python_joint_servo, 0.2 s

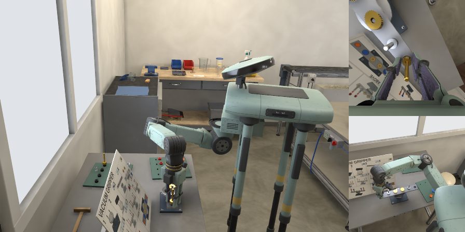R joints -20 105 -75 100 -73 101 -125, 375 461 119, 0 0 -100, -93 37 0, 28. Torso joints 617. Base. Camera 183 1428 860, 19 -91 -36, -98 -21 4
arm.servo_j([-0.347, 1.824, -1.315, 1.744, -1.268, 1.769, -2.184])
arm.gripper.move(0.028)
torso.move(0.617)
base.move(0.000, 0.000, 0.000)

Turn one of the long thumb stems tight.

arm.servo_j([-0.350, 1.801, -1.297, 1.748, -1.291, 1.787, -2.639])
arm.gripper.move(0.000)
